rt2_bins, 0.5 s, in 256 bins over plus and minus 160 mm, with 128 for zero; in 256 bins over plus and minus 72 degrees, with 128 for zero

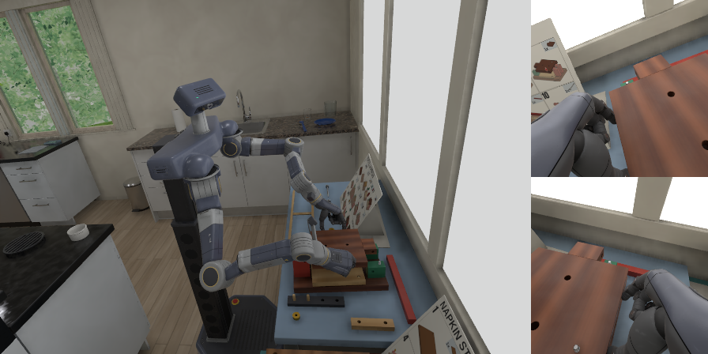R 534 -289 135, 0 50 -86, 100 -4 -3, 42, tips 4 9 124, 12 90 124, 6 43 73, -10 40 65, -22 39 59. L 529 -96 137, 1 -29 -96, -99 -11 2, 42, tips 5 -9 124, 12 -89 125, 6 -43 73, -10 -40 64, -21 -40 58. Base. Camera 474 -1097 887, -17 89 -43, 98 12 -13

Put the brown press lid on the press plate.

0 128 128 118 128 128 128 142 128 128 128 128 128 128 128 128 128 128 128 128 128 128 128 128 128 118 127 128 129 144 128 128 128 128 128 128 128 128 128 128 128 128 128 128 128 128 128 128
